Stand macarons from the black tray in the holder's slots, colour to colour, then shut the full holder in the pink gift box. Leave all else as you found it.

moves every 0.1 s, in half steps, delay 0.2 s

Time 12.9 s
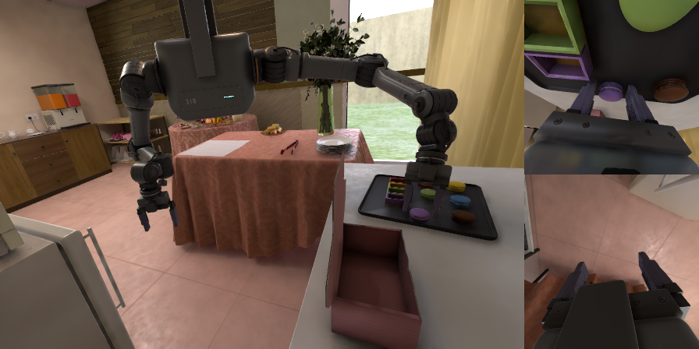C522 R393617436500600500401500487094e355559509 L593593385469586461578500438054e595504479

hold
hold
hold
hold
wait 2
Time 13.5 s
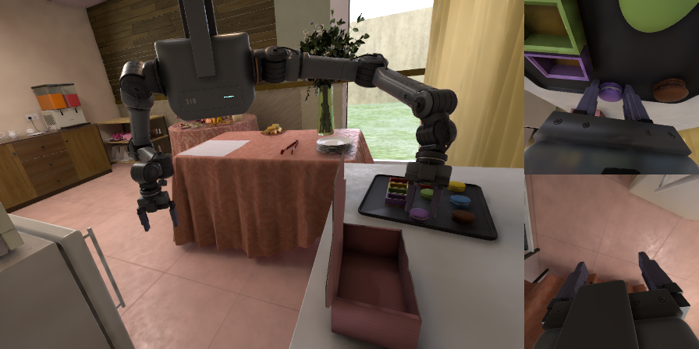C522 R393617436500600500401500487094e355559509 L593593385469586461578500438043e595504479

hold
L500494500500502497500
L501486498498504496500
L501476498495508494500
L500468500493514490500
L502468501491518486500
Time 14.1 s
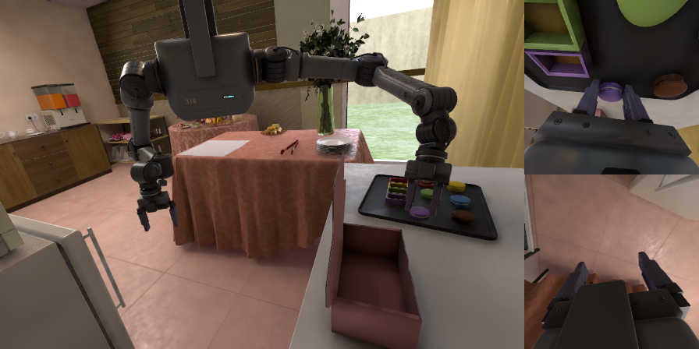C522 R393617436500600500401500487094e355559509 L593589385471587460575495434043e595503480

L500472503488522483500
L502476504487524480500
L501478506486524479500
L499480504486526479500
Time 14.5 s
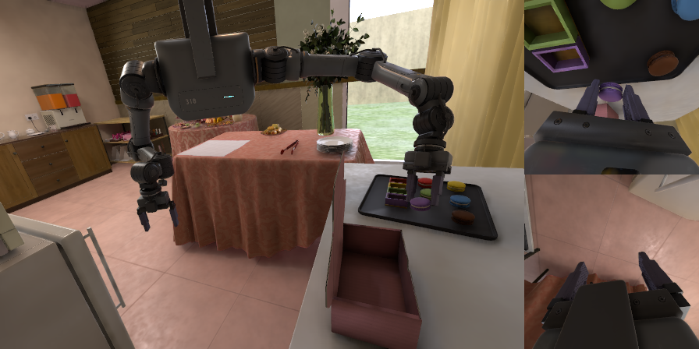C522 R393617436500600500401500487094e355559509 L594583385476587456561479424043e596499485

L499480504486526479500
L500480503486526479500
L502480504486524479500
L499484504486524479500
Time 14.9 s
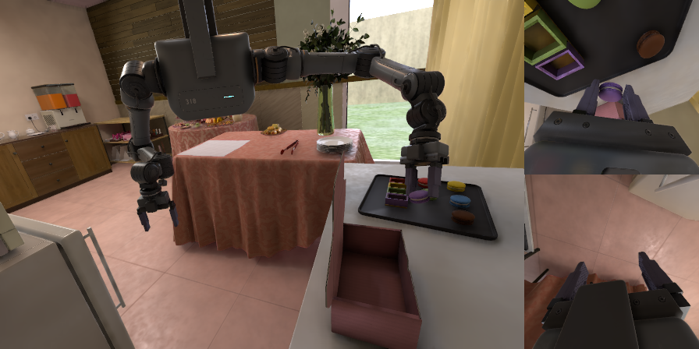C522 R393617436500600500401500487094e355559509 L594579386481585451540461417043e597495490

L500486507486526479500
L500490507486526479500
L498492509486526479500
L498496509486526479500
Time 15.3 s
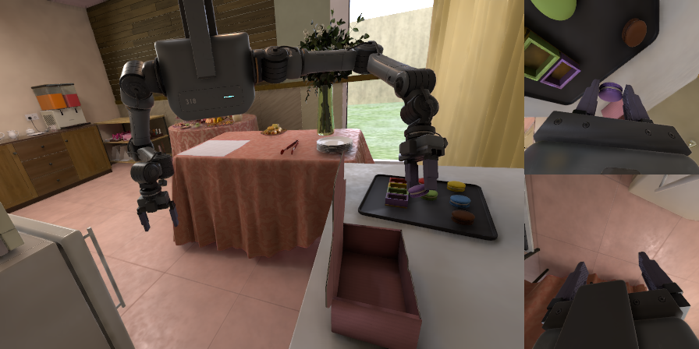C522 R393617436500600500401500487094e355559509 L593576388484582445516447416043e597492495

L498498509484524481500
L499498512484524481500
L499498512486526479500
L497498510486526479500
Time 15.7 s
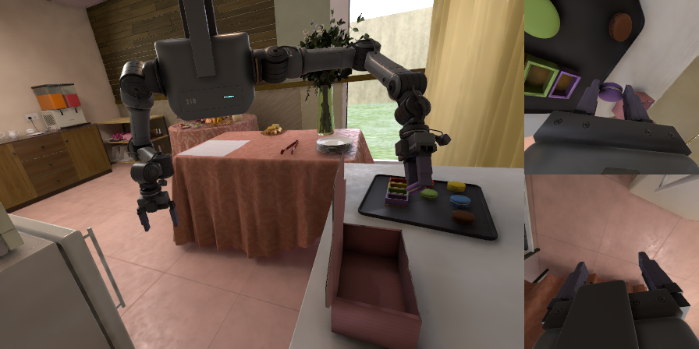C522 R393617436500600500401500487094e355559509 L593575390485578440494438421043e597489500

L496498509486526479500
L497500510486524479500
L497498510486524479500
L499498512486526479500
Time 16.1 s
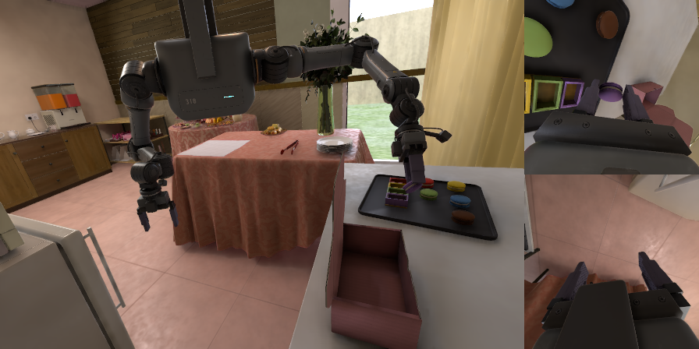C522 R393617436500600500401500487094e355559509 L592575392485574434469433432043e596486504

L499498512486526479500
L497498510484526478500
L494498511486526479500
L494498511486524479500
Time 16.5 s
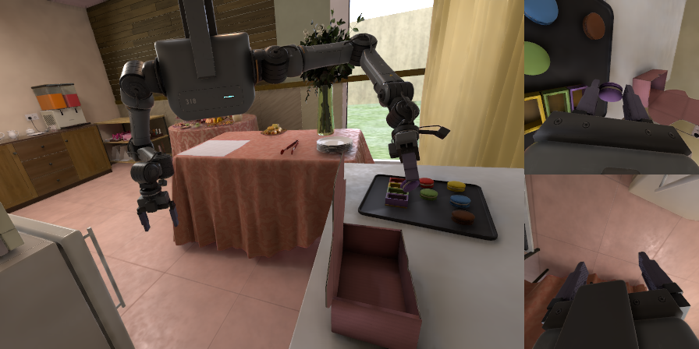C522 R393617436500600500401500487094e355559509 L592575395483568429443434451043e596484506

L497498510486524479500
L499500512486526479500
L497498510486526479500
L496498512486526479500
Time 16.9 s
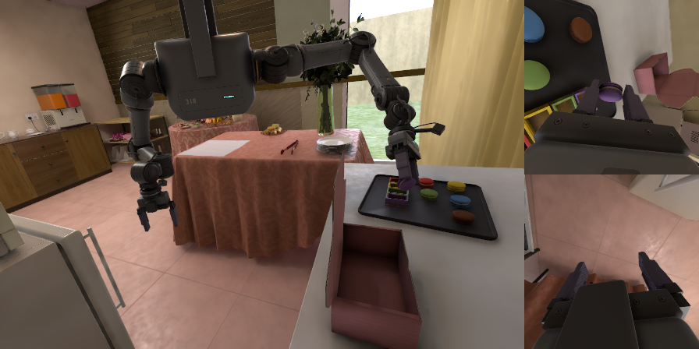C522 R393617436500600500401500487094e355559509 L591574397480564425427440468043e595482508

L496500512486524479500
L496498512484524481500
L496498512486526479500e498500509
L496500512486526479500
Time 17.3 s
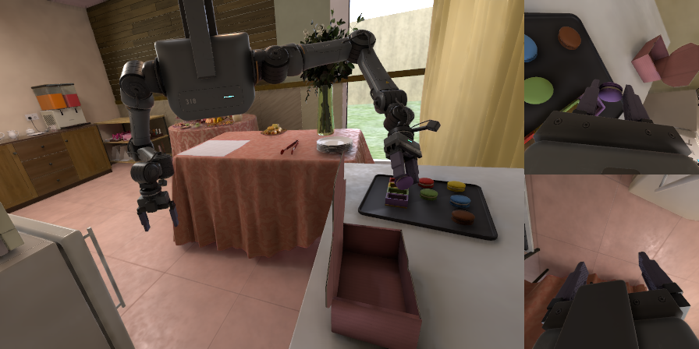C522 R393617436500600500401500487094e355559509 L590574400474558423413452493043e595481509

L496500509486526479500
L496506509486526479500
L497506508486524479500
L496510505486524479500
